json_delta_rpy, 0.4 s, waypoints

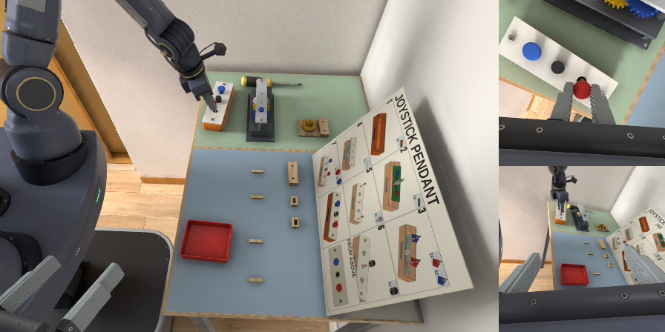R 330 -191 1121, 32 89 -32, 90 -18 40, 110. L 415 371 876, 28 10 -96, 34 -94 0, 22. Base. Camera 543 -302 1524, -1 57 -82, 100 4 1

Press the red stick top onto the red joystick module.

{"right": {"position": {"x": 0.0, "y": 0.2, "z": 0.0}, "rotation": {"roll": 0.0, "pitch": -0.1, "yaw": 0.0}}, "left": {"position": {"x": 7.0, "y": 2.4, "z": -13.7}, "rotation": {"roll": 0.0, "pitch": -0.1, "yaw": 0.0}, "grip": 0.00}, "base": {"forward": 0.1, "left": 0.0, "turn_left": 0.0}}
